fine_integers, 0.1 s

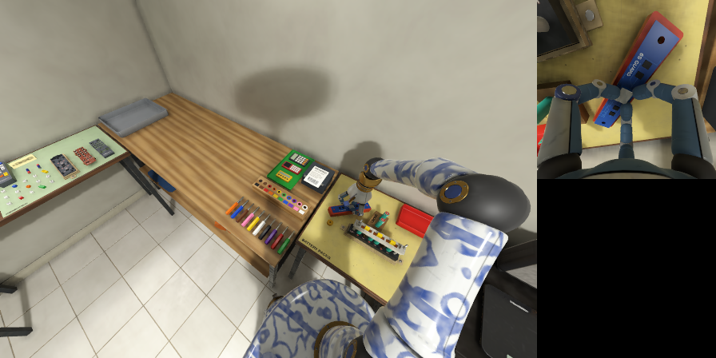R 550 146 809, 0 0 -100, 72 70 0, 20, tips 0 -18 132, 15 9 132, -16 9 132. Base. Camera 2 196 1505, 51 38 -77, 59 -81 0
54967,14621,80859,12228,28898,-30,2013,0,-1834,13179,1541,916,13163,-1558,889,13162,0,0,0

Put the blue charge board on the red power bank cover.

54917,14609,80423,12251,28863,8,564,0,-118,11915,-656,-420,11111,695,-432,11113,-8,-3,2
